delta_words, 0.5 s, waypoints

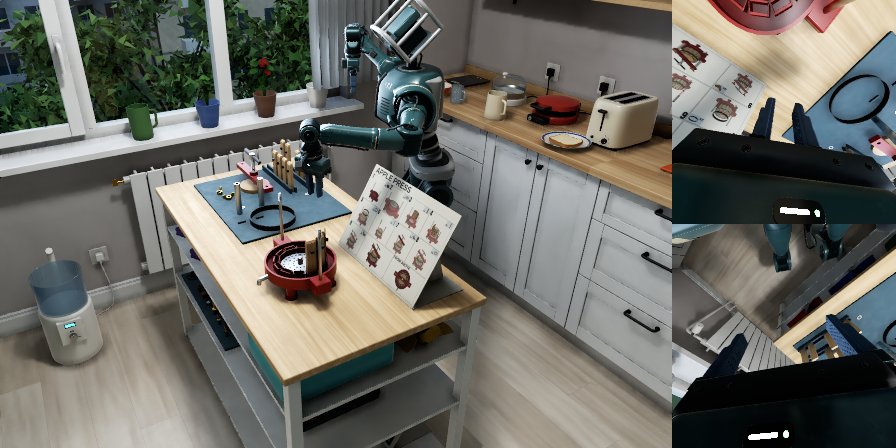R 65 640 2303, 1 100 0, 1 0 -100, 110. L -73 788 1611, 5 100 5, -80 1 61, 25. Base. Camera 1000, 0 49 87, 100 1 0

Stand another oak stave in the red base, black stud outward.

R right 0 L left 24 down 7 away 151 tipaway 3 cw 32 tipright 4
